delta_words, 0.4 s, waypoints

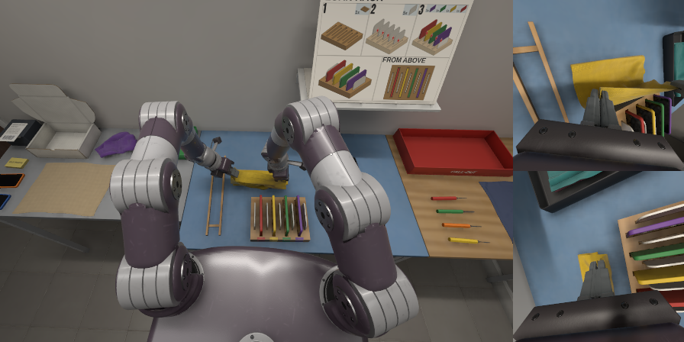R 113 761 463, 27 95 17, -5 19 -98, 2. L -90 794 497, 51 85 14, 82 -43 -37, 6. Base. Head 5 57. Camera 1678, 0 84 54, 100 0 0

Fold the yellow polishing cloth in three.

R down 7 near 3 tipnear 1 close 1 L left 1 down 7 near 2 tipaway 0 close 5 B500500500 E501500
